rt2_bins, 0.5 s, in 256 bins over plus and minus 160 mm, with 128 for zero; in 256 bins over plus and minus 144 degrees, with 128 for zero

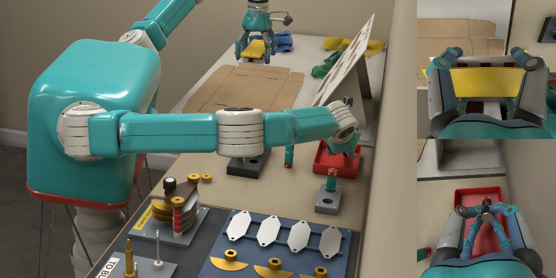R 644 40 853, 23 73 -65, 55 -65 -53, 18, tips 0 -15 123, 16 0 123, 0 17 123, -15 0 123. L 406 317 1003, 0 0 -100, 54 -84 0, 101, tips 0 59 124, 59 0 124, 0 -55 124, -55 0 124. Base. Camera 401 -1384 1536, -7 90 -43, 100 8 1

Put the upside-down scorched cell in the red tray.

0 127 128 126 128 128 128 179 128 119 128 136 128 128 128 138 128 119 128 128 128 128 128 128 128 128 80 128 128 128 128 128 128 128 128 128 128 128 128 128 128 128
